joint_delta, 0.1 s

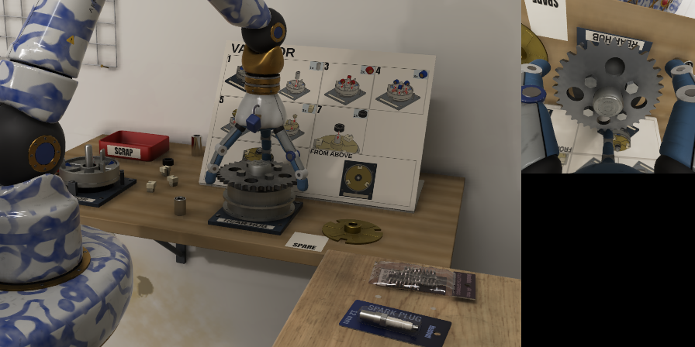R joints 4 23 -9 107 4 51 -101, 483 -88 73, -1 0 -100, 7 100 0, 142, tips 0 -91 141, 78 45 141, -78 45 141. Torso joints 506. Base. Camera -496 -750 473, 79 53 -32, 57 -82 3

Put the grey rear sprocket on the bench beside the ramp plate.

R500501500502500496500500t500506504i496497504m504497504 B500500500
